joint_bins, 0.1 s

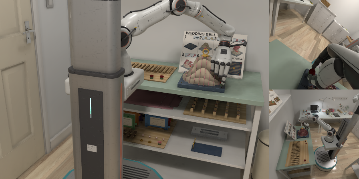R joints 44 60 59 -62 111 106, 430 -506 826, -3 1 -100, -100 -1 3, 12, tips 21 44 176, 22 90 178, 9 63 94, -14 59 84, -31 58 76. Torso joints 513. Base. Camera -1278 -541 1372, 89 29 -35, 32 -95 2

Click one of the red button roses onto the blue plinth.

128 129 127 128 128 128 0 128 128 128 128 128 128 128 128 128 128 128 128 128 128 128 128 128 128 128
